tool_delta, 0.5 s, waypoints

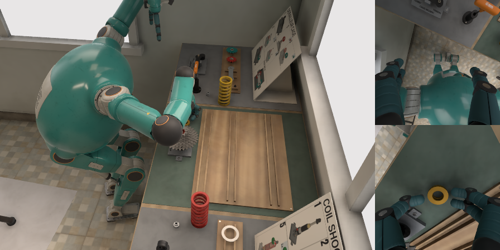R -12 951 992, 0 100 -2, 75 1 66, 46, tips 0 -32 130, 12 31 131, -12 31 131. L -138 707 1327, 0 100 0, 22 0 -98, 126, tips 0 75 145, 12 -74 147, -12 -74 147. Base. Camera 958, 0 70 72, 100 0 0

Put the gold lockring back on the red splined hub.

R500500507500500500499i500500501m500500500 L500500500 B500500500
